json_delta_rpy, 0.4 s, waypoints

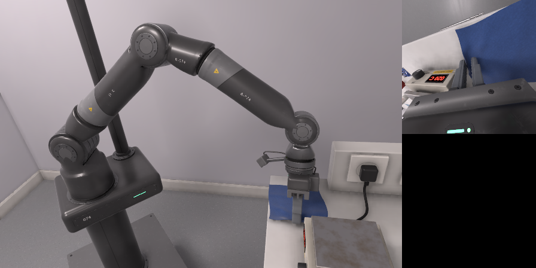R 585 407 868, 21 -22 -95, -64 71 -30, 13. Camera 931 5 1423, -77 38 -50, 50 86 -12

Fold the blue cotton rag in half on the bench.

{"arm": {"position": {"x": 1.0, "y": -0.8, "z": -3.6}, "rotation": {"roll": 1.8, "pitch": 1.7, "yaw": -0.2}, "grip": 0.08}}
